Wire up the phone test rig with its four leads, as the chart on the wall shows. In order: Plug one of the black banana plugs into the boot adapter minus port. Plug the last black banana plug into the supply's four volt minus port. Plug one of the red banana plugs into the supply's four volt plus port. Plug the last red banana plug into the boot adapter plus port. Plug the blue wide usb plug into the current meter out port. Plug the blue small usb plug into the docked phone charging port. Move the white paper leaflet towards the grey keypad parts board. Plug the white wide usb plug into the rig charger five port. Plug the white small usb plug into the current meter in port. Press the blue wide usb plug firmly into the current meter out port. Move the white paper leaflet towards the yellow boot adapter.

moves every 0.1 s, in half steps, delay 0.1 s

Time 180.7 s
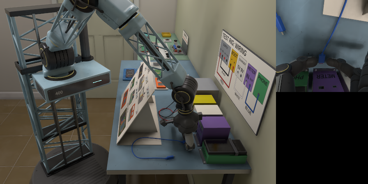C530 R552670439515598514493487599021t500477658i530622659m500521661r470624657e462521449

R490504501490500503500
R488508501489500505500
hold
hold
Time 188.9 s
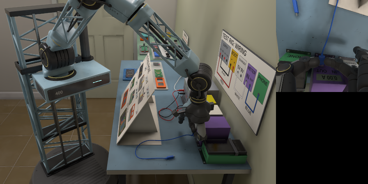C530 R560660438508599511484490598009t500483657i530595677m500515662r470598675e466519454

R504500498504498498500
hold
R504502500500500498500
R502500500498498498500
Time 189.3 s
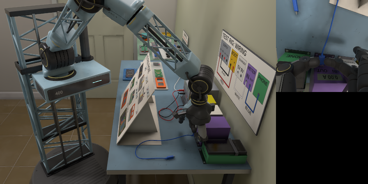C530 R560660438509598515483486598009t500483657i530595677m500515662r470598675e465521451

R502500500t500506497m500485491
hold
hold
R488500501
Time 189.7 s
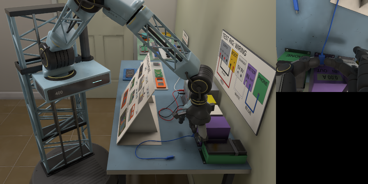C530 R560660438509598515482487598009t500483657i530595677m500515662r470598675e465521451

R476504501500502502500
R466516502502512504500
R467528504501520506500
R471538505501524508500e517500512
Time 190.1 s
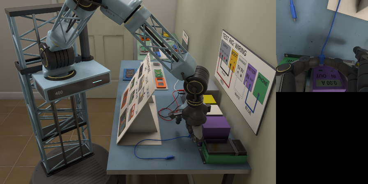C530 R557661438509599514485487598009t500482658i530595677m500514661r470598675e463520452

R477538505501520508500
R484536502499514506500
R492530501t500505497m500489493
R496516500t500502499m500496498
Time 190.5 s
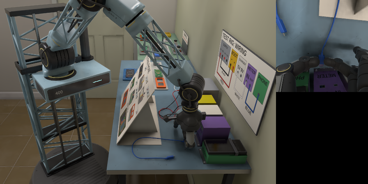C530 R552670439506599514500486599009t500482658i530595677m500514661r470598675e467521453

Rt500499500m500501500
hold
Rt500498500m500502500
Rt500498500i500504498m500503500r500503498
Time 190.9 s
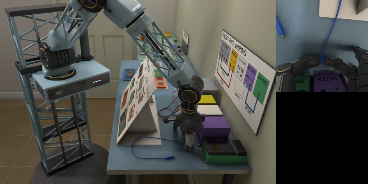C530 R551671439506599514500486599010t500481658i530595677m500515661r470598675e467521453

Rt500495500i500516491m500506499r500514491
Rt500493500i500517491m500507499r500516490
Rt500495500i500516490r500516489
Ri500514490r500514489
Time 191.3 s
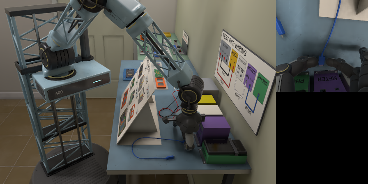C530 R551671439506599514500486599021t500476658i530610669m500521660r470611667e467521453

Ri500511491r500511492
Ri500512490
Ri500505496r500504497
Ri500503497
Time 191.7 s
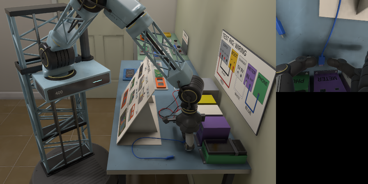C530 R551671439506599514500486599025t500475657i530623659m500523660r470624658e467521453

hold
R498500502498498500500
R494500501494494497500
R492504503490488497500
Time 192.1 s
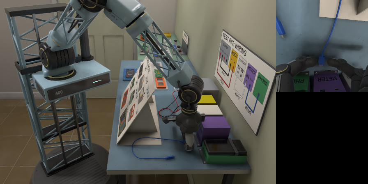C530 R551671439506599513499487599025t500474658i530624657m500523660r470625657e467521453

R492506503488486497500
R496506503492490499500
R496506502496496500500
hold
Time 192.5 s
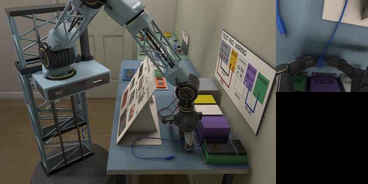C530 R550672440507600507491493599025t500474658i530624657m500523660r470625657e468519456

hold
hold
Rt500503501m500496500
Rt500505501m500495500
Rm500495500
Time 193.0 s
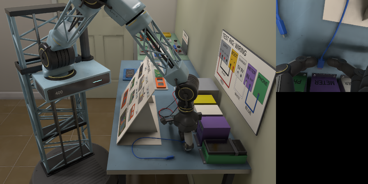C530 R550672440507600507491494599025t500475657i530624657m500523660r470625657e468519456

Rt500504500m500495500
Rt500503500m500495500
Rt500498500m500499500
Rt500501498i500498502m500495497r500499501
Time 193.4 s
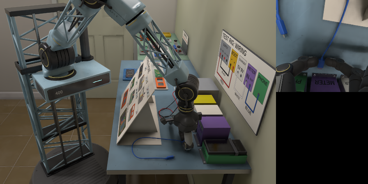C530 R550672439507600507491494599015t500479658i530624657m500517661r470625657e468519456

Rt500504497i500493506m500491494r500495504
Rt500507496m500487493r500492507
Ri500492506m500489494r500492506
Rt500508496i500492506m500489495r500492506
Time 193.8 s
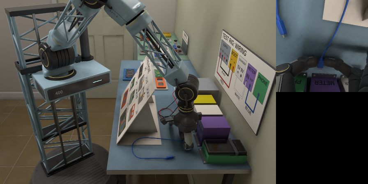C530 R550672440507600507491494599012t500479657i530620661m500514659r470621660e468519456

Rt500509496i500492506r500492506
Ri500492505r500492505
Ri500492505r500492505
Ri500492505m500488495r500492505
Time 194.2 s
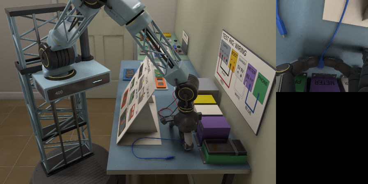C530 R550672440507600507491494599011t500480657i530612667m500514659r470611668e468519456

Ri500492505r500492505
Ri500492505r500492504
R500500498
R500492498i500492505m500488494
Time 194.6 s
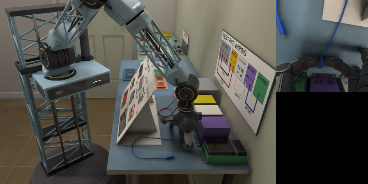C530 R550672440507599508491493599011t500480657i530609669m500515660r470603673e468519456

R502484498i500492505r500494503
R504476498496500498500
R508474501497500496500
R512472501497500494500
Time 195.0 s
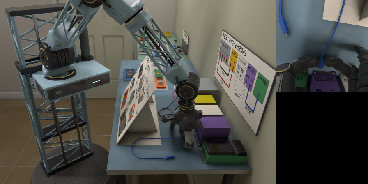C530 R550670439507599507491493599011t500480657i530602673m500515660r470598675e466518456

R518474500495498489500
R520476500495498487500
R520478500495498489500
R518484500497498492500
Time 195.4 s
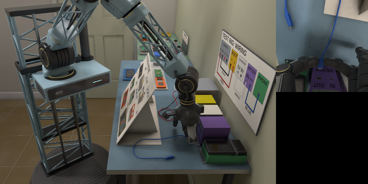C530 R554664439514599504490497599011t500480657i530600675m500515660r470595676e464514459

R518490500497500494500
R510496499498500496500
hold
hold
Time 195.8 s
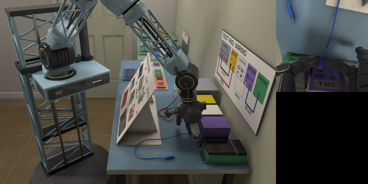C530 R557662439518598502490500599011t500480657i530600675m500515660r470595676e464513460

R502498500
R506498503
R506498501
R504500500
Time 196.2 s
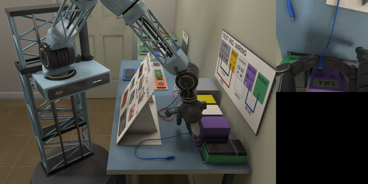C530 R558661439518598502490500599011t500480657i530600675m500515660r470595676e464513460

R502500498
R502500500
R502500498500498502500
R504500498
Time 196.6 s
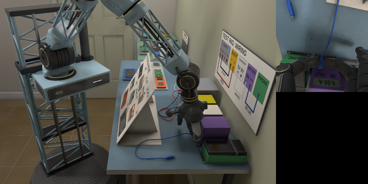C530 R558662439518598502490500599011t500480657i530600675m500515660r470595676e464514460

R504500498500496500500
hold
hold
R502500500500498500500
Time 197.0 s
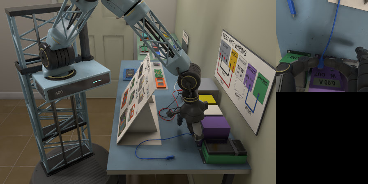C530 R559662439518598503487500599011t500480657i530600675m500515660r470595676e464514459

hold
hold
hold
R504498500
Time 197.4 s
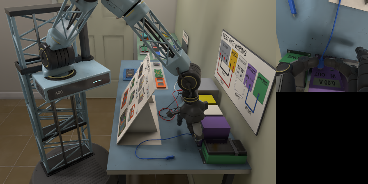C530 R559662439518598503486500599011t500480657i530600675m500515660r470595676e464514459

hold
hold
R504500498
R506500499500498500500
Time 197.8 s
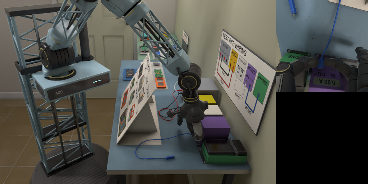C530 R559661439518598503487500599011t500480657i530600675m500515660r470595676e464514459

hold
hold
hold
R506500501500498500500
R508500503
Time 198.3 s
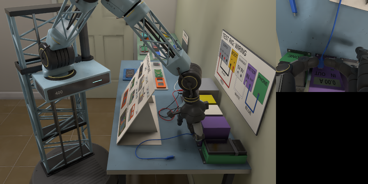C530 R559661439517598503486500599011t500480657i530600675m500515660r470595676e464515458

R508500503500496500500
R508500503
R510500503500496500500
R512500503500496500500
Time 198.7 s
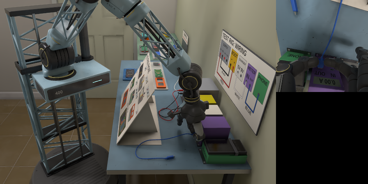C530 R559661439517598503484500599011t500480657i530600675m500515659r470595676e464515458

R512500503500496500500
R512500503
R513502506500496500500
R513502506
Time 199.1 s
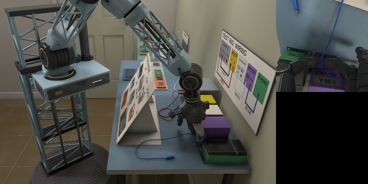C530 R560661439517598504482500598011t500480657i530600675m500515659r470595676e464516457

hold
hold
hold
R506500503t500506498i500499500m500491496r500499500
R504500502t500502499i500499500m500497499
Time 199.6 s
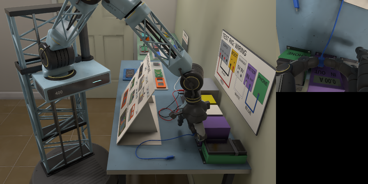C530 R561662439517598504481500598011t500480657i530600675m500514659r470595676e465516457

Rt500499500i500501500m500500501r500501500
R502500502i500501500m500501500r500501500
R490502501502504502500t500499500
R476502501502508502500t500499500m500501499
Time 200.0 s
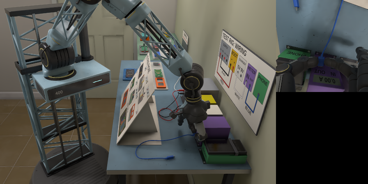C530 R561661439518598504480500598014t500479657i530601674m500516660r470596676e465516457

R468502500502510504500t500497499m500503499
R470500500502510504500t500496500
R480502500503512504500t500497500i500503498m500503500r500503498
R488506499503514504500t500499501i500512492m500503501r500516491
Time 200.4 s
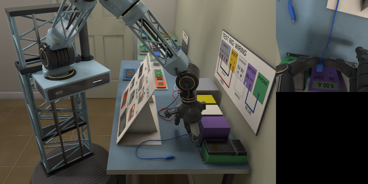C530 R555662439515599504487498599019t500476657i530600675m500518659r470596676e463514458

R496506500502510502500t500501501i500518488r500522487
Ri500518487r500519488
Ri500513490r500513490
Rt500503500i500509492m500498500r500509492
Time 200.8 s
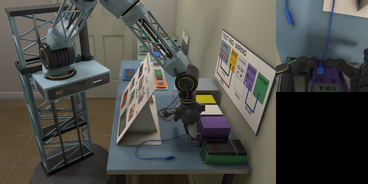C530 R554663439515599504493497600021t500476658i530616664m500520660r470616664e463514458

Rt500505500m500495500
Rt500505500
Rt500504500m500495500
Rt500504500m500495500
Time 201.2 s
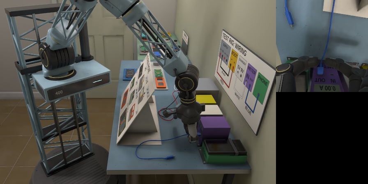C530 R554663439514599504493497600012t500481658i530624657m500516660r470621660e463514458

Rm500495500r500503497
Rt500504500m500495500
Rt500504500m500495500
Rt500504500m500495500
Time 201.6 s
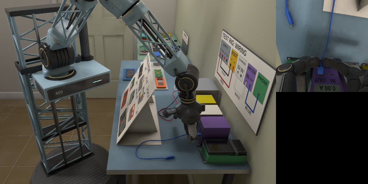C530 R554663439514599504493497600003t500484658i530625657m500511660r470621660e463514459

Rt500505500m500495500
Rt500505499m500494499
Rt500503499m500494499
Rt500504497i500498502m500494496r500503497
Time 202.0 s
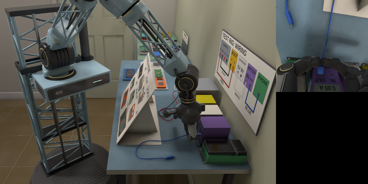C530 R554663439514599504493497600000t500486659i530625657m500508661r470621661e463514459

Rt500507496i500495504m500490494r500499500
Rt500509494i500493506m500487491r500495504
Ri500492506m500487492r500494505
Rt500507496i500492506m500489494r500495504
R504498500t500503498i500492506m500494497r500496503
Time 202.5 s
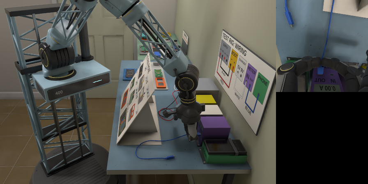C530 R554663439514599504493497600000t500488658i530618662m500506660r470613666e463514459

R510496503i500492505m500495498r500498501
R516494504i500492505
R520494504i500493504r500502499
R524494505i500496503r500505496
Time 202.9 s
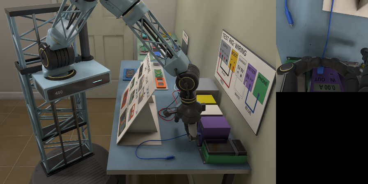C530 R555662439514599504493496600000t500487658i530609668m500506660r470608670e464514459

R526496505i500499501r500507495
R524498503i500502499r500507495
R528500501i500504498r500508494
Ri500505497
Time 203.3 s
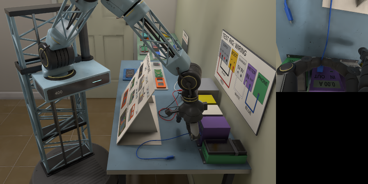C530 R557661440514599504493496600000t500487658i530606671m500507660r470609669e465515459

Rr500506496
R524500503i500503498
hold
R522502501
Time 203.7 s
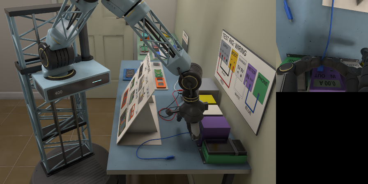C530 R557661440514599504494496600000t500487658i530610668m500508660r470614666e465515459

R514502502
R500504500r500499500
R494504499t500503499i500502499m500495498r500499500
R494502499t500499499i500506495m500501499r500504497
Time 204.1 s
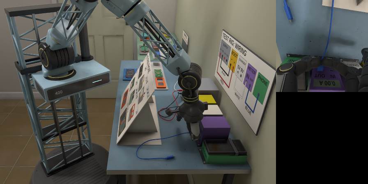C530 R557661440515599504494497600000t500487658i530611667m500508660r470617664e464514459

R496498500t500495500i500511492m500507500r500508493
R496496500t500494500i500511491m500510500r500508493
R492482497t500494500m500509500
R487460494m500505500r500503497e480476516
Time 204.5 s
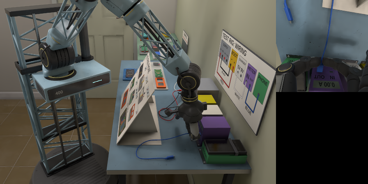C530 R556662440515599504493497600006t500483658i530622659m500513660r470620661e464514459

R483456472502498502500t500502500i500504496m500498500r500503497e474482501
R483474438504492502500i500503497r500503497
R479502405506488503500r500506495
R467518393508486503500
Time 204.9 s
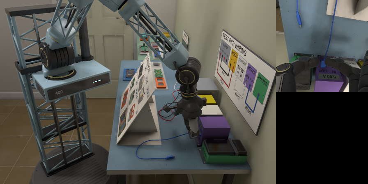C530 R553654434514599505491496599010t500482658i530621660m500516660r470618663e459512458

R448520401508484503500i500503497
R428522413508484503500
R426520433506488503500i500503497
R437516454504492500500i500503497
